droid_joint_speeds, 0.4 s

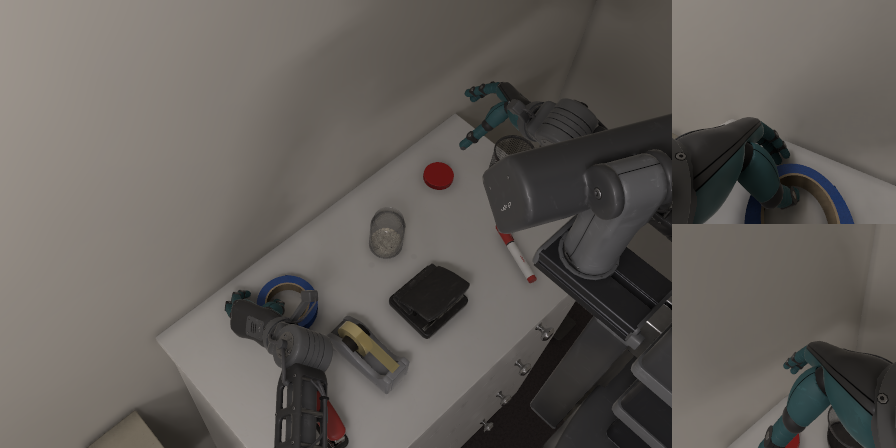R joints -4 44 7 122 22 -66 88, 551 -396 222, 55 39 -74, 58 -81 0, 96, tips 15 -12 123, 23 106 124, 6 106 125, -10 40 66. L joints 20 18 -45 89 -15 -54 110, 606 64 18, 42 -50 -76, -77 -64 -1, 42, tips 15 -18 125, 24 -76 125, 7 -74 125, -10 -40 66. Torso joints 624. Camera 79 364 1240, 39 -36 -85, -67 -74 1

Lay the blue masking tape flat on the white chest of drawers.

[0.00, 0.00, 0.00, 0.00, 0.00, 0.00, 0.00, 0.00, 0.000, 0.000, 0.000, 0.000, 0.000, 0.000, 0.000, 0.000, 0.000, 0.000, 0.000, 0.000, 0.00, 0.00, 0.00, 0.00, 0.00, 0.00, 0.00, 0.66, 0.000, -0.015, 0.000, -0.002, 0.013, -0.001, 0.003, 0.014, 0.001, 0.000, 0.000, 0.000, -0.001]
